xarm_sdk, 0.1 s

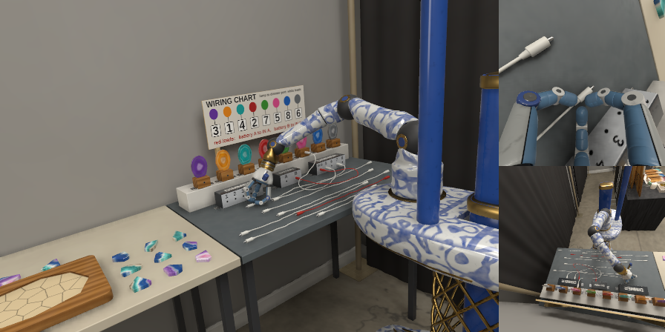R 608 247 834, 3 56 -83, 89 37 28, 13, tips 0 -16 131, 12 7 131, -12 7 131. Base. Camera -491 943 1347, 81 -52 -26, -56 -82 -11
arm.set_servo_cartesian([608.3, 247.5, 833.9, 161.6, -29.0, 121.5])
arm.set_gripper_position(78)
arm.move_thumb(0.0, -15.9, 131.1)
arm.move_index(11.7, 6.7, 130.8)
arm.move_middle(-12.3, 7.0, 130.7)
base.move(0.0, 0.0, 0.0)

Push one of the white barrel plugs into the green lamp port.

arm.set_servo_cartesian([609.0, 248.8, 826.8, 161.5, -29.0, 121.5])
arm.set_gripper_position(70)
arm.move_thumb(0.0, -15.9, 132.4)
arm.move_index(12.7, 7.4, 131.9)
arm.move_middle(-12.7, 7.7, 131.8)
base.move(0.1, 0.0, 0.0)
